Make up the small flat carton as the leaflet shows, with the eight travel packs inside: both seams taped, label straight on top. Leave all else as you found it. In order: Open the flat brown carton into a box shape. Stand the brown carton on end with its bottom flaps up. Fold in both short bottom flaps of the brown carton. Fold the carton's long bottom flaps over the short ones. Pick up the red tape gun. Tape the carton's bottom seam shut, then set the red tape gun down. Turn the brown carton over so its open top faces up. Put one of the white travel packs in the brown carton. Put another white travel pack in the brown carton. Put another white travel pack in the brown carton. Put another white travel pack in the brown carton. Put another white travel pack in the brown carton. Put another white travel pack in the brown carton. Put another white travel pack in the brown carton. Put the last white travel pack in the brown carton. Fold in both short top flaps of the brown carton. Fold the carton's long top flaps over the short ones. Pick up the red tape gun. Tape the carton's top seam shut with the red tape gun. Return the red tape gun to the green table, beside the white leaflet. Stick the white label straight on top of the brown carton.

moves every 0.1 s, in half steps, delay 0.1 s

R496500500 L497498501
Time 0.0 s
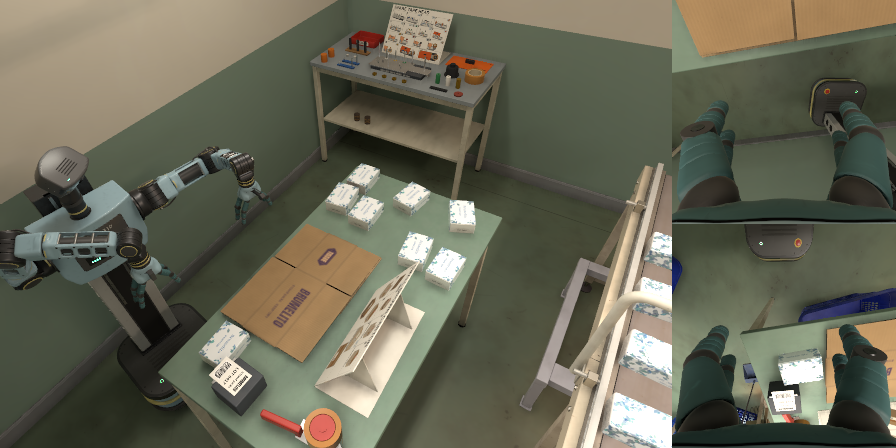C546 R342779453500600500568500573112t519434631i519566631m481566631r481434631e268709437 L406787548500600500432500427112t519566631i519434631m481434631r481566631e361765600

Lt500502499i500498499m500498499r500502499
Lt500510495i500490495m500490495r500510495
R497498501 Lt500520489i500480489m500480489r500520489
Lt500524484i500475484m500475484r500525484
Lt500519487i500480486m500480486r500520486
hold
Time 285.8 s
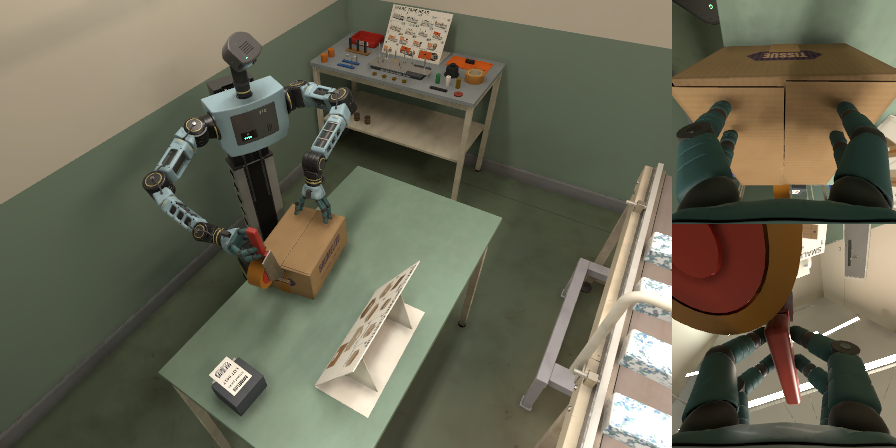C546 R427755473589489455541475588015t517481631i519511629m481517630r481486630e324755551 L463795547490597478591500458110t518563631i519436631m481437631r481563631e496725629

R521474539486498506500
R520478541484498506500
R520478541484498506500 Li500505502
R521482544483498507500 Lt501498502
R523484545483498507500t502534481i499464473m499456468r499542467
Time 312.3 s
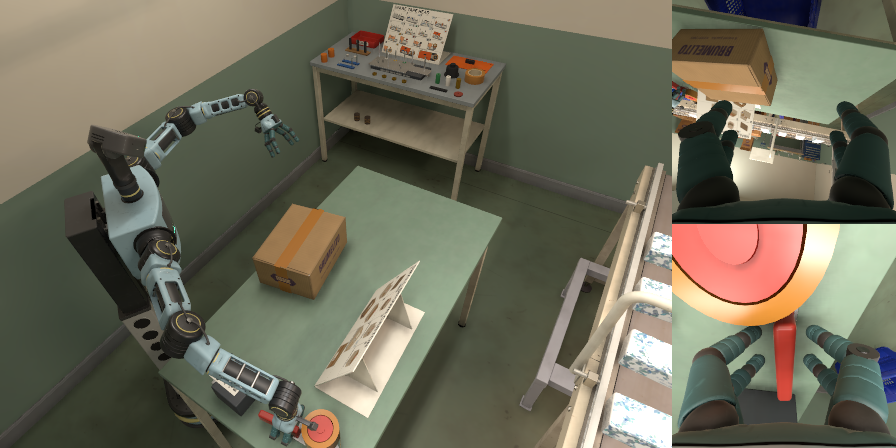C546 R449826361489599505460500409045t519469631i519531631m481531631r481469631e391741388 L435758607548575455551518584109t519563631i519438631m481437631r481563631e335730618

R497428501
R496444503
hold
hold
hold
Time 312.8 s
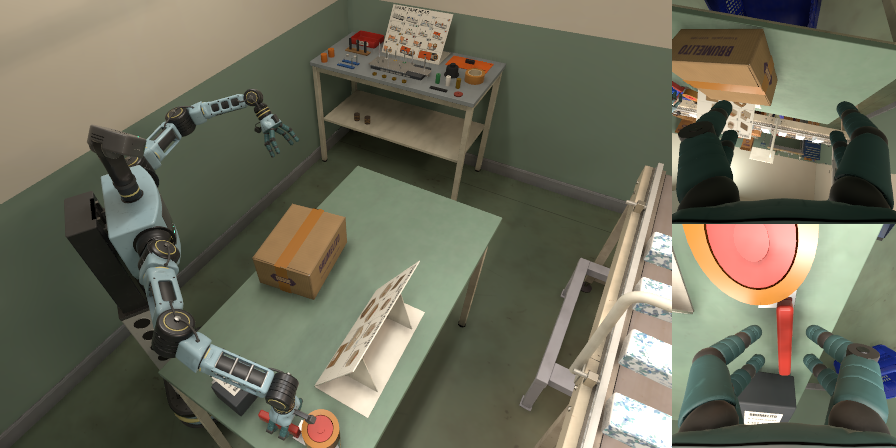C546 R449815361489599505460500408045t519469631i519531631m481531631r481469631e387736386 L435757607548575455551518584109t519563631i519438631m481437631r481563631e335730618

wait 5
R499498502
hold
hold
hold
R520462492
R540426486t500505500i500496500m500495500r500505500
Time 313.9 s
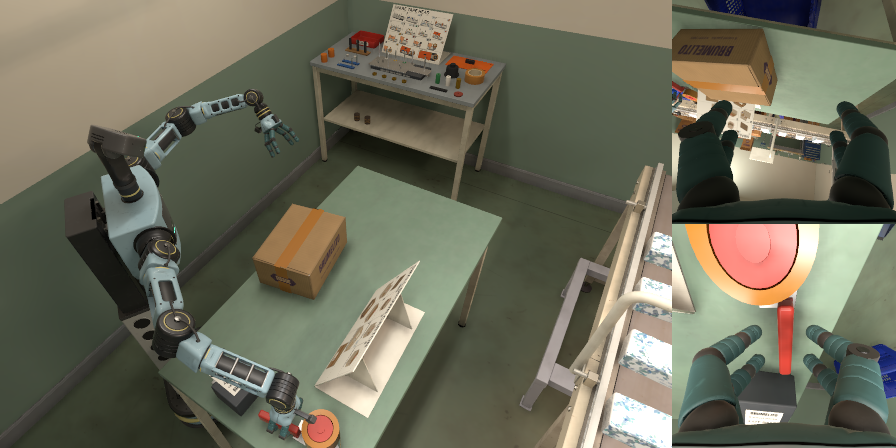C546 R450814361489599505460500409045t519469631i519531631m481531631r481469631e388736386 L435757607548575455551518584109t519563631i519438631m481437631r481563631e335730618

R549398491502504496500
R547390505504510493500t500505500i500496500r500505500
R535388528508520488500t500504500i500496500m500495500r500505500
R525390548511530481500i500496500
R518398567513536478500t500508498i500489498m500489497r500512497e452472479
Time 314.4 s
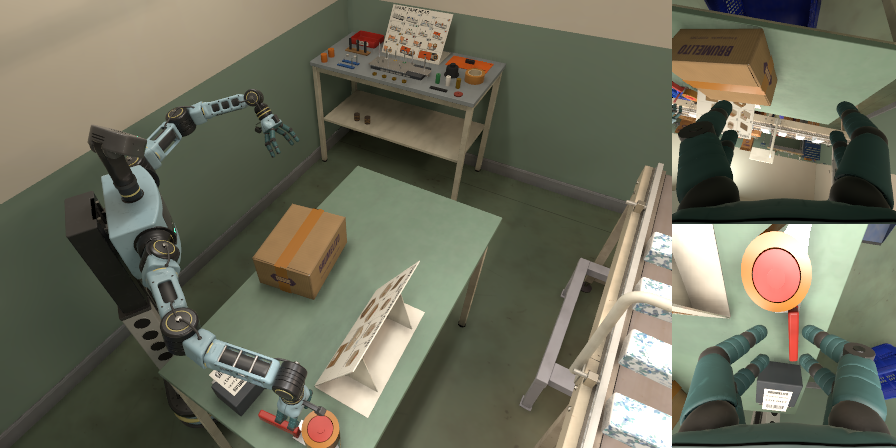C546 R459794363495600509452506412033t519476631i519525631m481524631r481476631e390736387 L436758607548575455551518584109t519563631i519438631m481437631r481563631e334730618

R517410579513538473500t500501500i500498500m500499500r500501500
R521434593515538474500
R527460600516540472500
R530484608518540473500
R534500612518540473500
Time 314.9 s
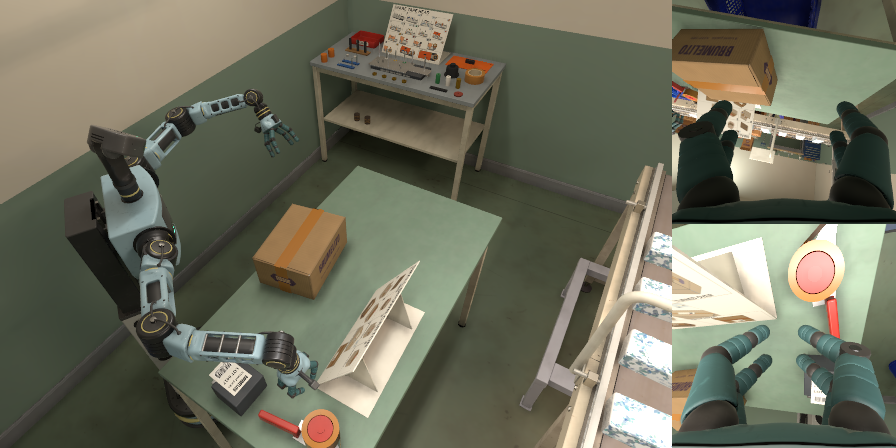C546 R465782380517597515434522429029t519477631i519523631m481523631r481478631e380731383 L435757607548575455551518584109t519563631i519438631m481437631r481563631e335730618

R535508615518540473500
R535512615518538473500
R535512615519538471500
R536514618519538471500
R536514618519540471500e506506501
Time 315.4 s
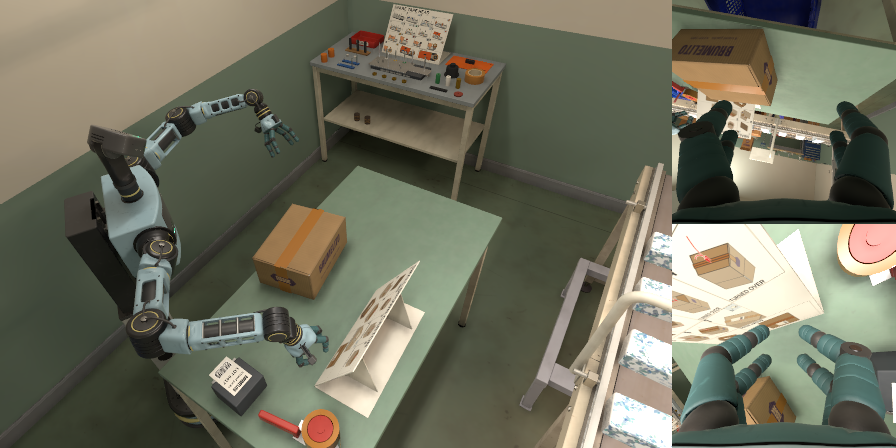C546 R472784400536592517424540449030t519477631i519523631m481523631r481477631e376730383 L435758607548575455551518584109t519563631i519438631m481437631r481563631e335730618

R536514618518540473500
R538512614516538472500
R537508611516538472500
R536504604517538470500
R535500597516536472500
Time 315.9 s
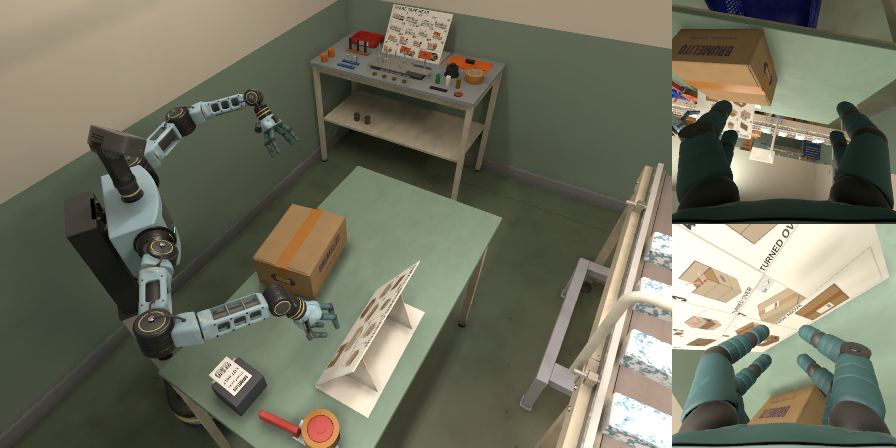C546 R482787423558581512423559477030t519477631i519523631m481523631r481477631e381732384 L435758607548575455551518584109t519563631i519438631m481437631r481563631e335730618

R524498570512526479500
hold
R503498517
R499498506502502496500
hold
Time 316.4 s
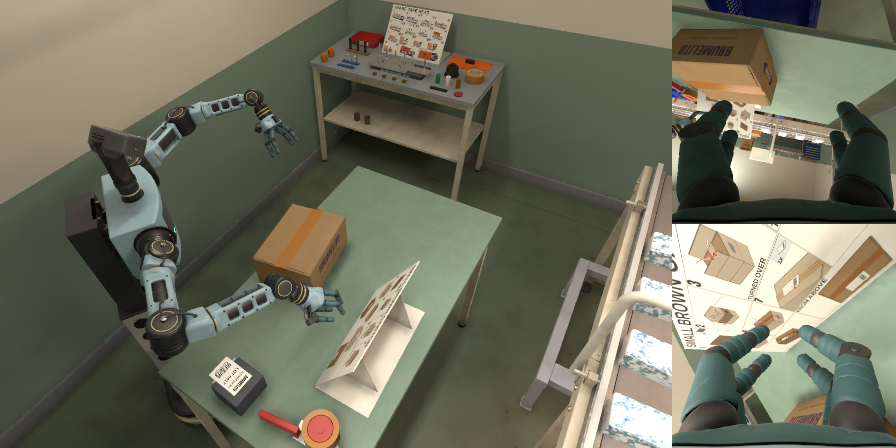C546 R485786432566575509426567489030t519477631i519523631m481523631r481477631e385734385 L435758607548575455551518584109t519563631i519438631m481437631r481563631e334730618

hold
hold
hold
B500504494
B500511484
B501519471
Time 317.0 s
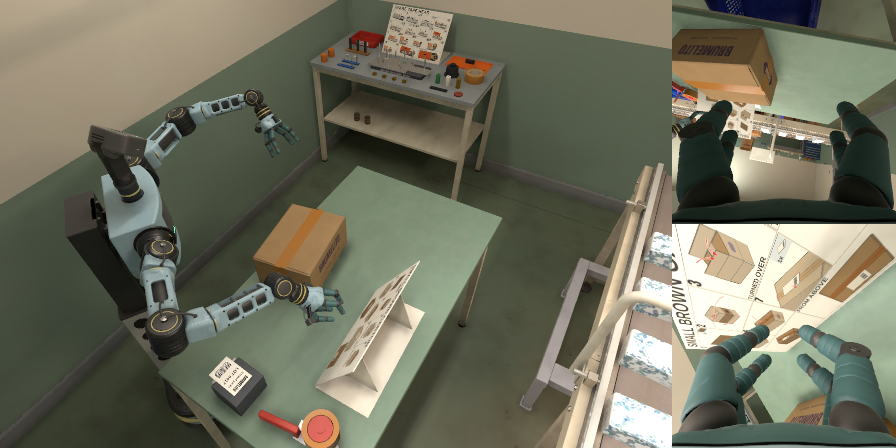C546 R484787430566574509426567491030t519477631i519523631m481523631r481477631e382734386 L436757606547576455552518584109t519563631i519438631m481437631r481563631e336730619

B501527460
B501534450
B502539442
B503544434
B503548428
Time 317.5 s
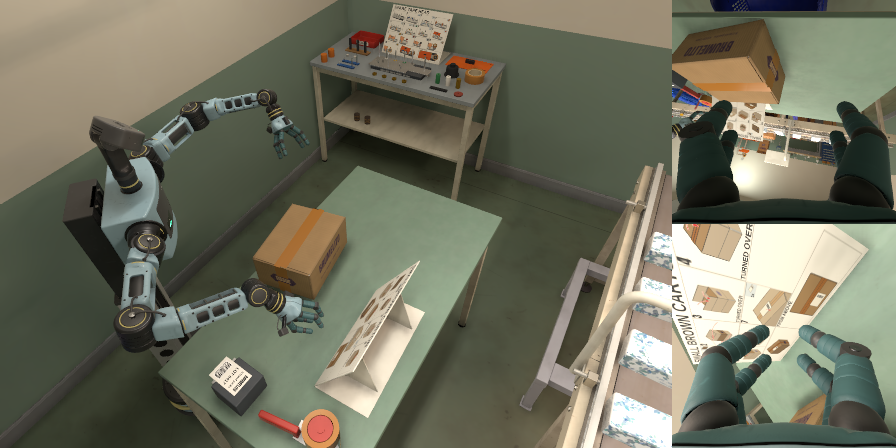C546 R467786420567574498426567502030t519477631i519523631m481523631r481477631e360734390 L446757601540575448564518575109t519563631i519438631m481437631r481563631e349730628

B503551424
B504552422
B504552421
B503551423
B503549427
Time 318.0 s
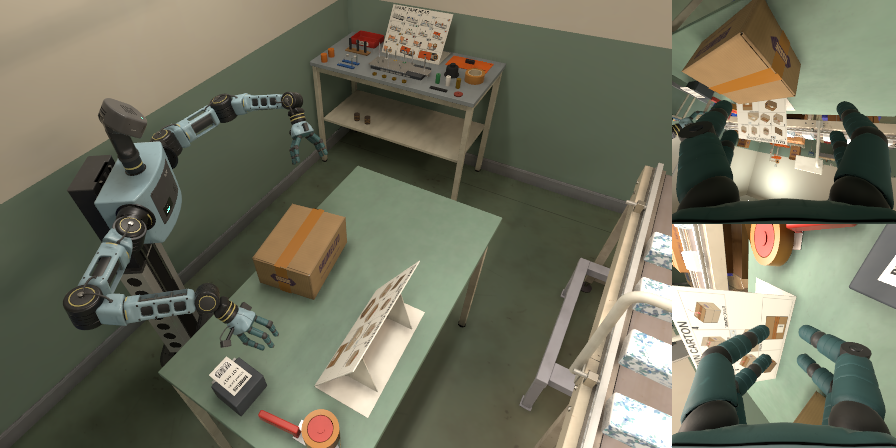C546 R428786406563574478430567525030t519477631i519523631m481523631r481477631e314734413 L465757585522575438584518551109t519563631i519438631m481437631r481563631e383730641

B503545433
B503540439
B502535448
B501528458
B500521469
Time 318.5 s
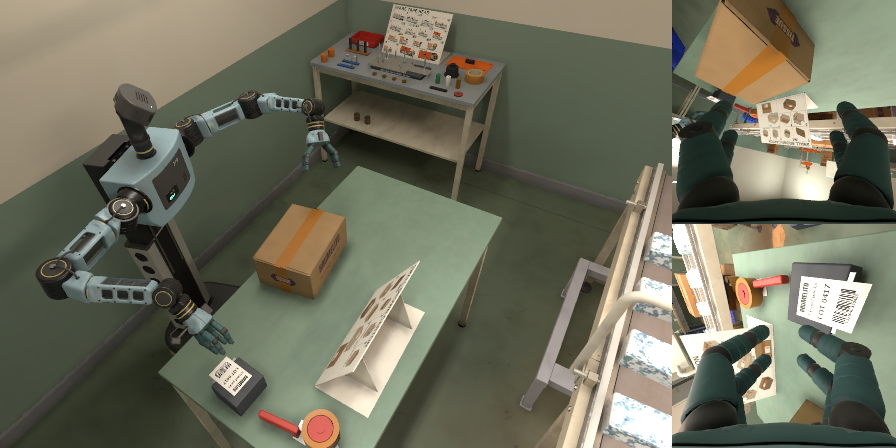C546 R400786404557574465437567539030t519477631i519523631m481523631r481477631e293734432 L474758571508575435593518532109t519563631i519438631m481437631r481563631e403730643

B500513480
B500506491
hold
hold
hold
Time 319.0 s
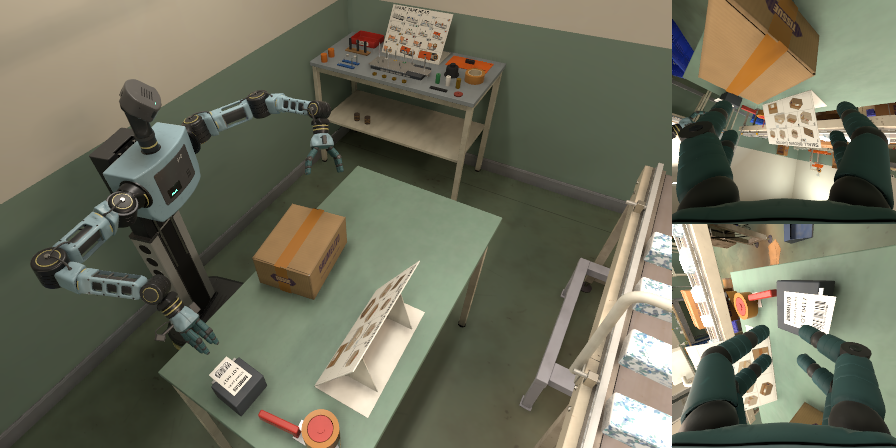C546 R392786405555574461440567543030t519477631i519523631m481523631r481477631e287734440 L476758566504575434595518526109t519563631i519438631m481437631r481563631e410730643

hold
hold
R489542508500502500500
R481580511
R481580511
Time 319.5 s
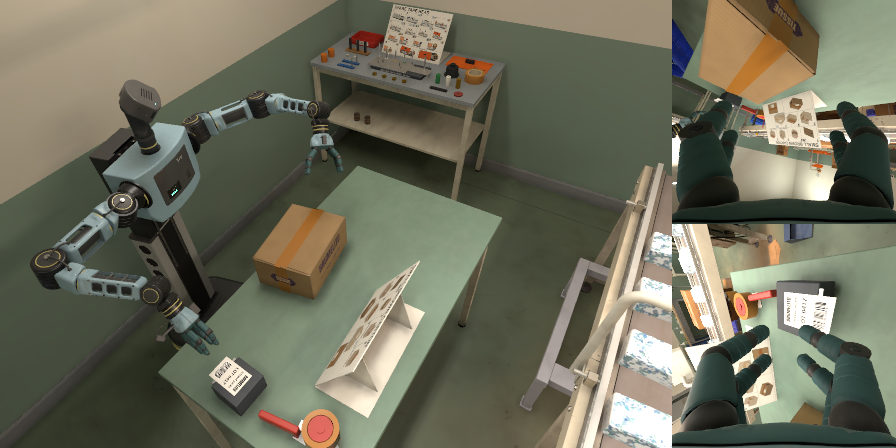C546 R391789405554574461440567543030t519477631i519523631m481523631r481477631e287734440 L476757566504575434595518526109t519563631i519438631m481437631r481563631e410730643

hold
hold
hold
hold
hold
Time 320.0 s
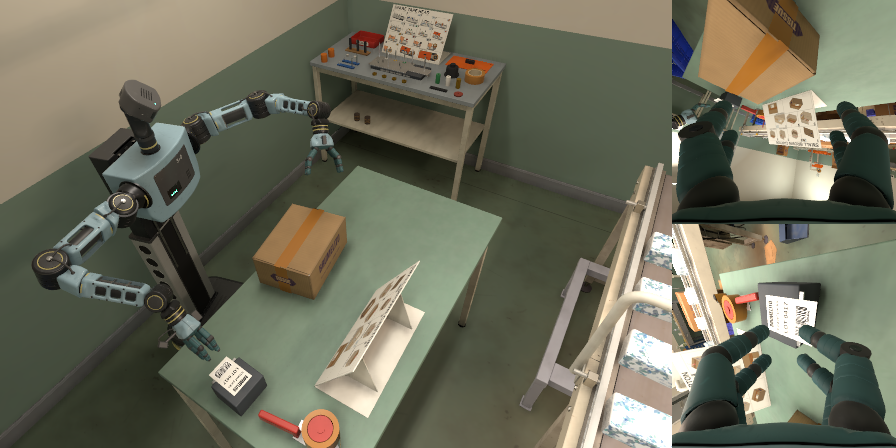C546 R389798406554574461440567544030t519477631i519523631m481523631r481477631e287734440 L476758566504575434595518526109t519563631i519438631m481437631r481563631e410730643

hold
hold
R497498501
R498498499
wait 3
R500528500500502500500
R505554498500504500500
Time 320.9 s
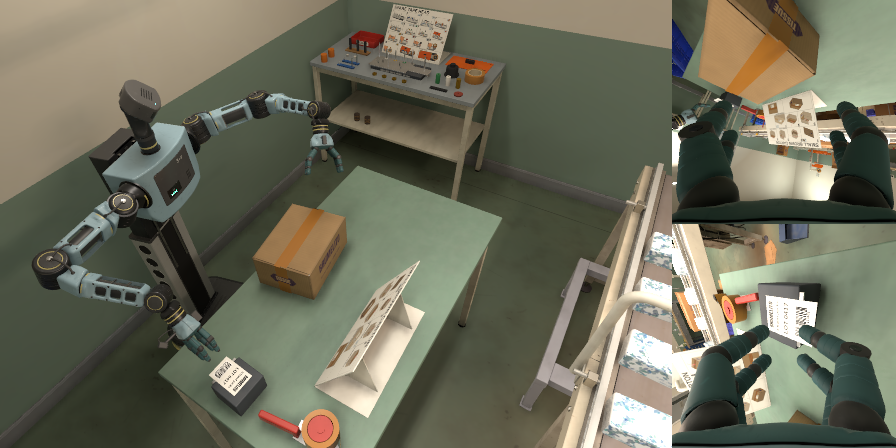C546 R389798406554574461440567544030t519477631i519523631m481523631r481477631e287734440 L476758566504575434595518526109t519563631i519438631m481437631r481563631e410730643

R509578495
R510584494500504500500
R511574492
R511560492
R517538488
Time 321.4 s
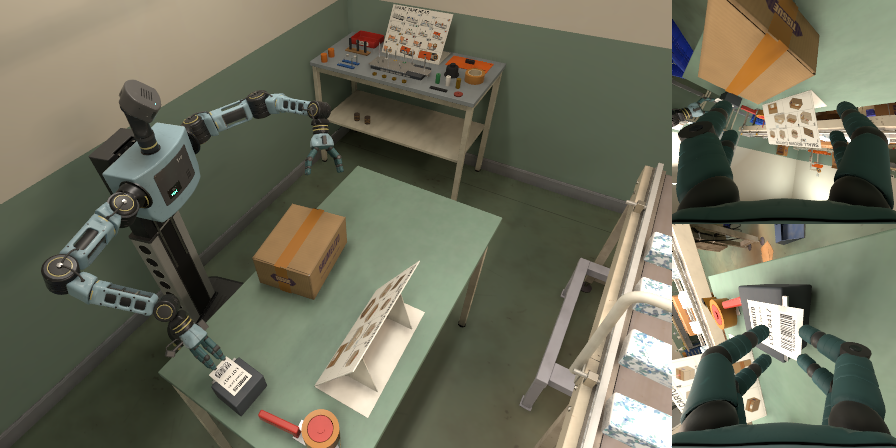C546 R391812404553574460441567545030t519477631i519523631m481523631r481477631e293740437 L476758566504575434595518526109t519563631i519438631m481437631r481563631e410730643

R521520484
R522504482
R521492484
R514480489
R507472495t500505500i500496500m500496500r500505500
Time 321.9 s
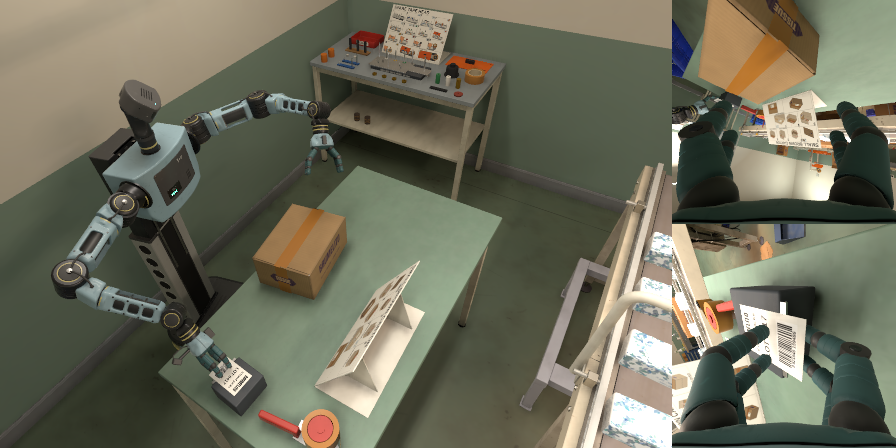C546 R396815401553574460441567545030t519477631i519523631m481523631r481477631e297743436 L476758566504575434595518526109t519563631i519438631m481437631r481563631e410730644

R500476500
R496484505t500505500m500496500
R492492507t500505500i500496500m500496500r500505500
R492496507t500505500i500496500m500496500r500504500
R492496507t500505500m500496500r500505500
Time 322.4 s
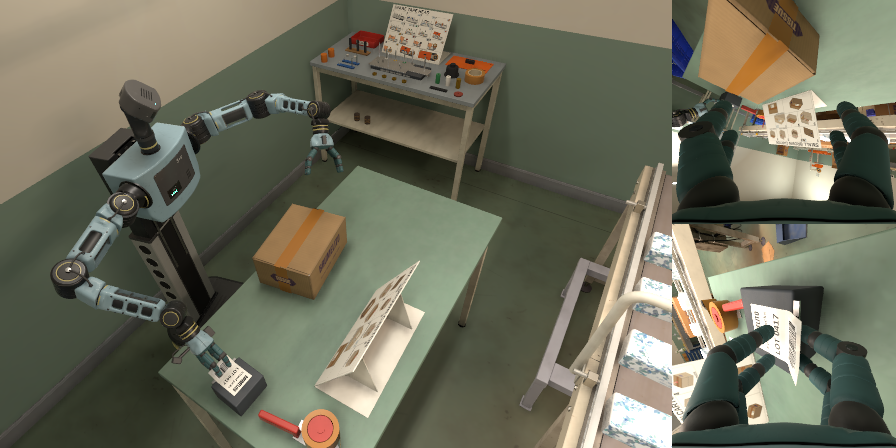C546 R396812401553574460441567545020t519483631i519519631m481519631r481482631e297742437 L476757566504575434595518526109t519563631i519438631m481437631r481563631e410730644

R492498507t500505500i500496500m500496500r500505500
R493498505t500505499i500496500m500496500r500504500
Rt500505499m500496500r500505500
R496498503t500505500i500496500m500496500r500505500
R499496502i500496500m500496500
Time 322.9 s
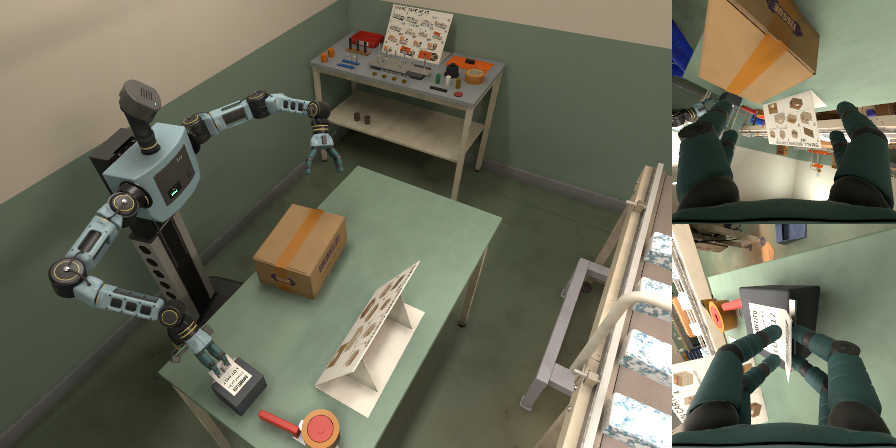C546 R395812401553574460441567545005t519492630i519513631m481512631r481490631e296741437 L476757566504575434595518526109t519563631i519438631m481437631r481563631e410730643

R503486499t500503500m500496500r500505500
R507472495t500502500i500496500m500501500r500504500
R511460492i500496500
R513450491i500499500m500498500r500501500
R514442489t500505497i500493497m500490496r500507496
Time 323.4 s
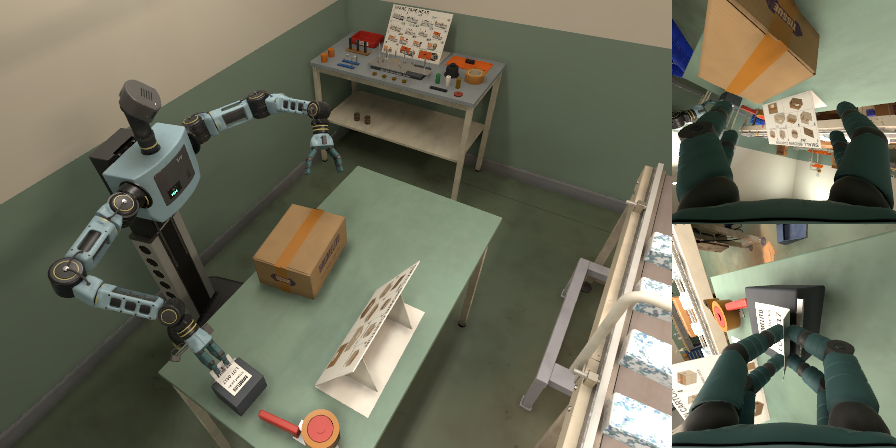C546 R396808400553574460441567545000t519495631i519509631m481511631r481495631e296741437 L476758566504575434595518526109t519563631i519438631m481437631r481563631e410730643

R514434489t500510494i500487493m500483492r500514492
R512422490t500512493i500483490m500481490r500518489
R506410496i500483491m500482491r500517491
R499396506t500510495r500516491
R495388520
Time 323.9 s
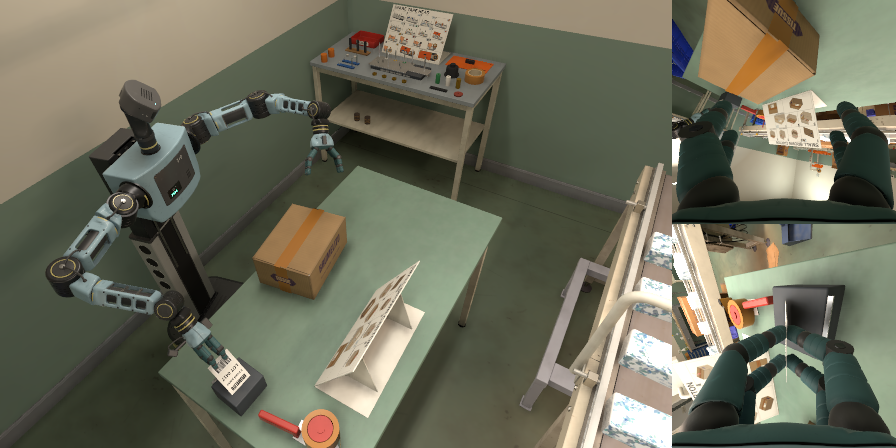C546 R398794398553574460441567545000t519497629i519508630m481508630r481497630e295739437 L476758566504575434595518526109t519563631i519438631m481437631r481563631e410730644

R500400545498488499500
R510418570499472497500
R521440593499460497500
R528452607502452496500
R531462618503450495500
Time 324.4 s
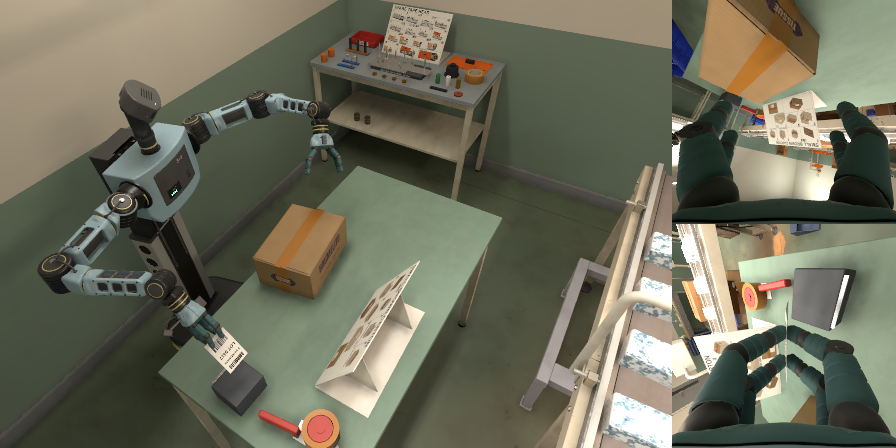C546 R400777409559574467436568536000t519497630i519508630m481508630r481497630e291736438 L476757566504575434595518526109t519563631i519438631m481437631r481563631e410730643

R532466620503448495500
R534468621503448495500
R534466621502446496500
R536468622502446496500
R536466622503446495500
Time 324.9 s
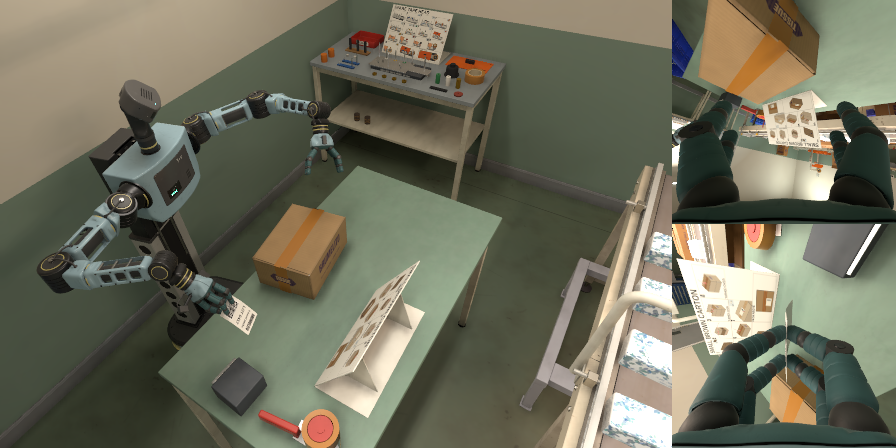C546 R407771430568572487430569516000t519497630i519508630m481508630r481497630e292736438 L476758566504575434595518526109t519563631i519438631m481437631r481563631e410730643

R536468622503446495500
R536466622503446495500
R536468622503448495500
R536468622503448495500e567516490 Le502502496
R536466622503448495500
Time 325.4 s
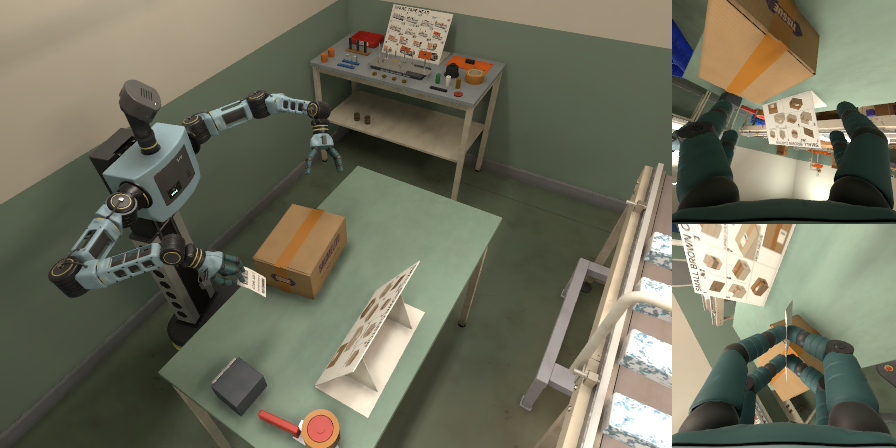C546 R415764457570570515431571489000t519497630i519508630m481508630r481497630e303740435 L476758566504575434595518526109t519563631i519438631m481437631r481563631e410730643

R536466622501448494500
R536466622503448495500
R535468620503448495500
R535466620503448495500
R535466620501448494500
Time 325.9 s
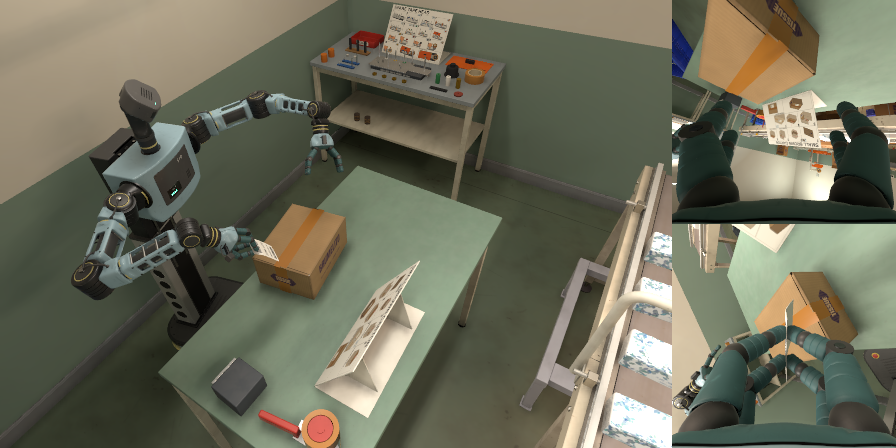C546 R422757481562568539441573467000t519497630i519508630m481508630r481497630e321743436 L476758566504575434595518526109t519563631i519438631m481437631r481563631e410730644

R536466622501448494500t500509496
R536466622501448494500e610500534
R536466622503448495500e614500545
R537466620503448495500e612496553
R537466620503448495500
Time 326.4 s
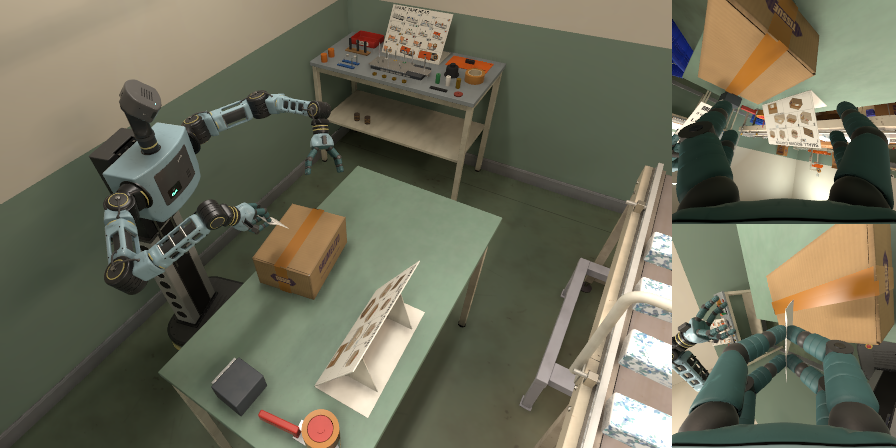C546 R429752503548566558456575451000t519497630i519508630m481508630r481497630e338744440 L476758566504575434595518526109t519563631i519438631m481437631r481563631e410730644

R533468614503452495500
R523476585500466496500
hold
R501494521501492498500
hold
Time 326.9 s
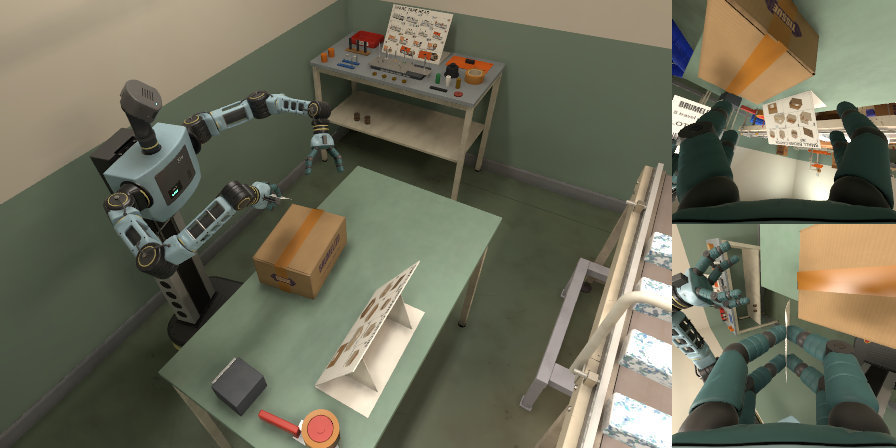C546 R435746523531565570474576441000t519497630i519508630m481508630r481497630e356743452 L476758567504575434595518526109t519563631i519438631m481437631r481563631e410730644

hold
hold
hold
hold
B500502498
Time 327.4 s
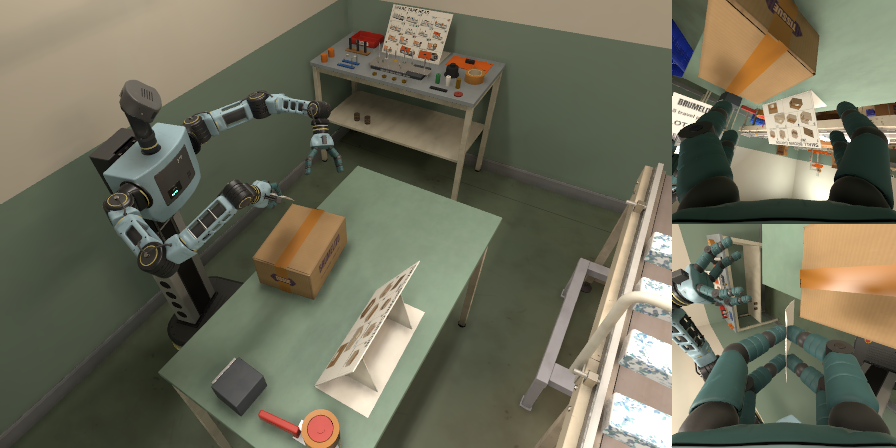C546 R435746523530564570474577441000t519497630i519508630m481508630r481497630e356743452 L476758566504575434595518526109t519563631i519438631m481437631r481563631e410730644

B500507494
B501510492
B501507494
hold
hold
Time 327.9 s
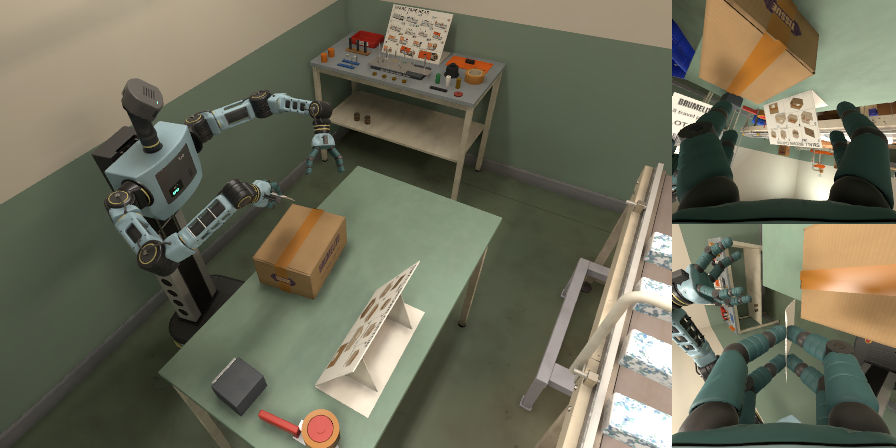C546 R436746524532564570473577442000t519497630i519508630m481508630r481497630e356743454 L478758567502575434595518524109t519563631i519438631m481437631r481563631e413730645

hold
hold
hold
hold
hold
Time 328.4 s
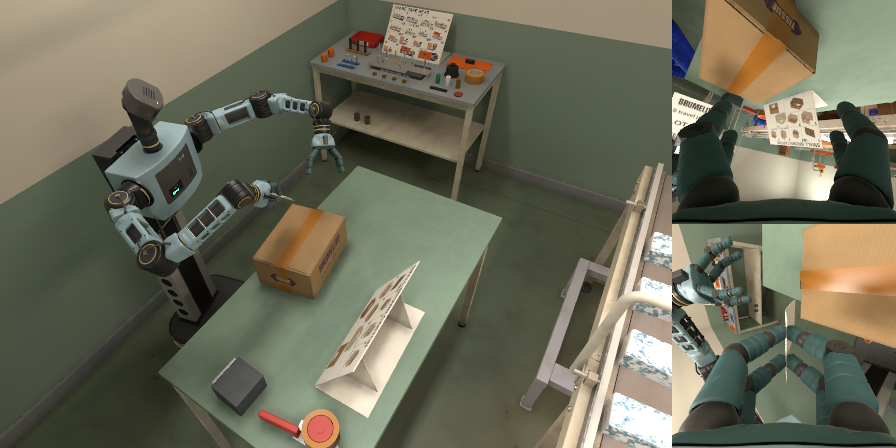C546 R435746524532564570473577442000t519497630i519508630m481508630r481497630e355743454 L477757566503575434595518524109t519563631i519438631m481437631r481563631e413730645

hold
hold
R496540498 L481508493512510495500t500495500i500504500m500505500r500495500
R496582498 L467516486522522491500t500488500i500511500m500512500r500488500
R496616498 L456524481530532488500t500488500i500511500m500512500r500488500
